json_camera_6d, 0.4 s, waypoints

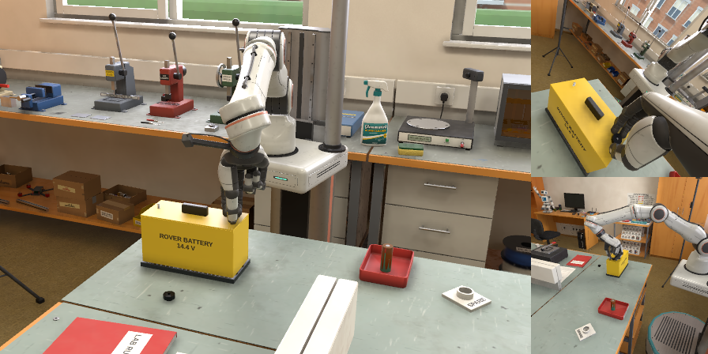R -76 81 1365, -4 94 34, -4 -34 94, 19, tips 21 48 176, 34 86 178, 8 90 178, -14 61 79, -31 60 72. Base. Camera 686, 2 -94 -33
{"arm": {"position": [-0.076, 0.081, 1.365], "rotation": [-0.998, -0.023, -0.051, -0.040, -0.337, 0.941], "gripper": 0.019, "thumb": [0.021, 0.048, 0.176], "index": [0.034, 0.086, 0.178], "middle": [0.008, 0.090, 0.178], "ring": [-0.014, 0.061, 0.079], "little": [-0.031, 0.060, 0.072]}, "base": [0.000, 0.000, 0.000]}

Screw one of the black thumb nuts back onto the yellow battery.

{"arm": {"position": [-0.076, 0.081, 1.365], "rotation": [-0.999, -0.023, -0.050, -0.039, -0.337, 0.941], "gripper": 0.032, "thumb": [0.021, 0.040, 0.177], "index": [0.034, 0.095, 0.178], "middle": [0.008, 0.094, 0.178], "ring": [-0.014, 0.056, 0.086], "little": [-0.030, 0.056, 0.081]}, "base": [0.000, 0.000, 0.000]}
